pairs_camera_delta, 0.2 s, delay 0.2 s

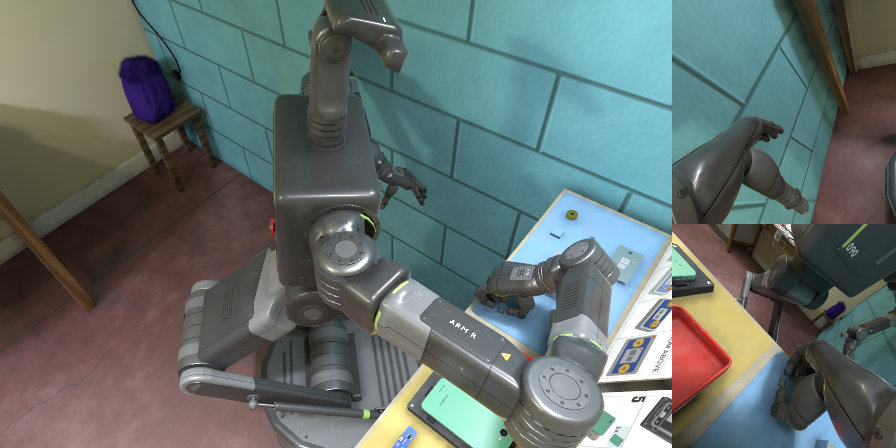R 328 172 997, 5 64 76, -89 -32 32, 10, tips 18 29 106, 18 65 108, 6 44 74, -10 40 66, -21 39 60. L 196 -61 1465, 9 66 75, -99 12 1, 96, tips 15 12 123, 21 -106 124, 4 -106 125, -13 -107 122, -28 -104 102. Base. Camera 1688, -9 -65 -75

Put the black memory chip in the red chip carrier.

R: position x=+0 y=+1 z=+2 rotation rx=+0.0 ry=+0.1 rz=+0.0 grip=-6 thumb thumb_x=-1 thumb_y=+5 thumb_z=+1 index index_x=+0 index_y=-5 index_z=+0 middle middle_x=+0 middle_y=+0 middle_z=+0 ring ring_x=+0 ring_y=+0 ring_z=+0 little little_x=+0 little_y=+0 little_z=+0 | L: position x=+0 y=+0 z=+0 | base forward=+0 left=+0 turn_left=+0.0
